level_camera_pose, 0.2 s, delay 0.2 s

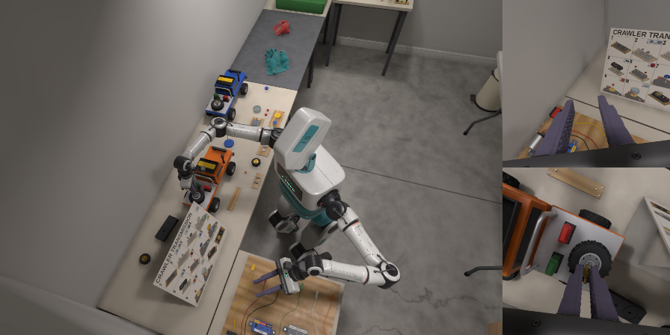R -403 1445 814, 0 100 0, -7 0 -100, 12. L -62 1318 284, -82 53 -19, -23 0 97, 40. Base. Camera 2441, -6 84 55, 100 7 0
R399861453500600500493500400012 L484829321418553481477500597040 B500500500

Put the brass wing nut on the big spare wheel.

R400866452501600500497500400001
